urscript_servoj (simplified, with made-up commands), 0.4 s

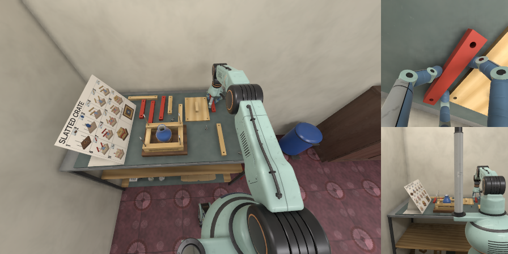R joints -1 73 38 0 65 -89, 695 12 26, 0 0 -100, 0 100 0, 58, tips 0 -13 145, 42 26 147, -42 26 147. Torso joints 319. Base. Camera 38 206 737, 54 -3 -84, -5 -100 0
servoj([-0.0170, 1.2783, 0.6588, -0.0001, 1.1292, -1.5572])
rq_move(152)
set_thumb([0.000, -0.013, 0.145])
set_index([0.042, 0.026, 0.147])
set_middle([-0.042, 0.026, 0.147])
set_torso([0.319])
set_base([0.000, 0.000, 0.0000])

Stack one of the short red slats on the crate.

servoj([-0.0423, 1.0934, 0.8836, -0.0028, 1.0893, -1.5307])
rq_move(179)
set_thumb([0.000, -0.007, 0.143])
set_index([0.041, 0.022, 0.147])
set_middle([-0.042, 0.022, 0.147])
